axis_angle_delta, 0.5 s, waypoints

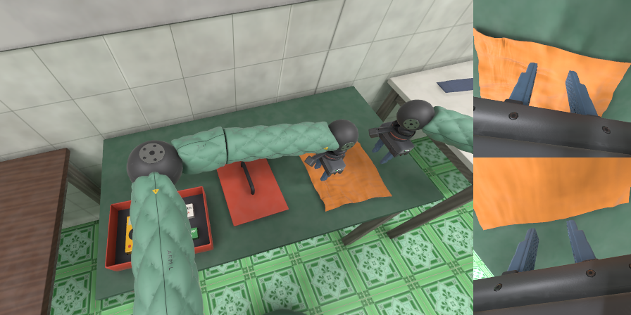R 635 -469 75, 0 0 -100, 100 -1 0, 40. L 634 -241 63, 0 0 -100, 100 -2 0, 40. Base. Camera 305 137 801, 53 -12 -84, -26 -97 -3

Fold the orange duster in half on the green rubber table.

right position: 0.0 1.5 -6.1; rotation: 0.62 -0.76 -0.17 0.2
left position: 0.3 0.0 -5.0; rotation: 0.06 -0.01 1.00 0.4
base: 0.0 0.0 0.0
